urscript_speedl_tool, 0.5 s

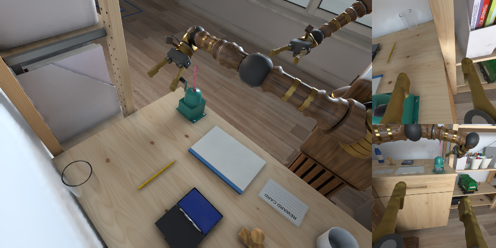R 456 477 798, -80 14 -58, -54 25 80, 100. L -50 497 613, -57 50 -66, -74 4 67, 99. Camera 596, 6 77 64, 100 -8 0

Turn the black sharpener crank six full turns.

speedl(in_tool([0.000, 0.000, 0.000, 0.00, 0.00, 0.00]), a=5) # right
rq_move(0) # right
speedl(in_tool([-0.092, -0.011, -0.097, 0.00, 0.00, 0.00]), a=5) # left
rq_move(0) # left
